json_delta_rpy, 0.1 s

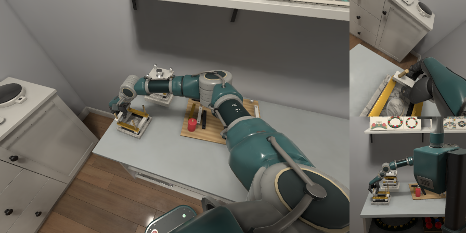R 630 12 82, -9 2 -100, 72 70 -5, 9, tips 15 35 123, 23 57 124, 4 60 124, -10 41 67, -21 39 60. Base. Head -26 54. Camera 121 -35 674, 53 -26 -81, -44 -90 0

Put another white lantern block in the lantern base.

{"arm": {"grip": 0.25, "thumb": {"thumb_x": 0.0, "thumb_y": -5.4, "thumb_z": 0.5}, "index": {"index_x": 0.5, "index_y": 6.1, "index_z": 0.5}, "middle": {"middle_x": 1.0, "middle_y": 5.0, "middle_z": 0.5}}}
